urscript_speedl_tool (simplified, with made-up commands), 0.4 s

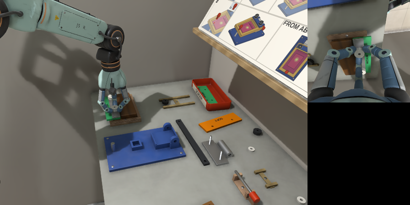R -135 475 725, 0 100 0, -93 0 36, 20, tips 0 -15 146, 16 10 146, -17 10 146. Base. Camera 523, 0 53 85, 100 0 0

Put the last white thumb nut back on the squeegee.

speedl(in_tool([0.004, 0.005, 0.000, 0.00, 0.00, 2.13]), a=5)
rq_move(245)
set_thumb([0.000, 0.000, 0.000])
set_index([0.000, 0.000, 0.000])
set_middle([0.000, 0.000, 0.000])
set_base([0.000, 0.000, 0.000])
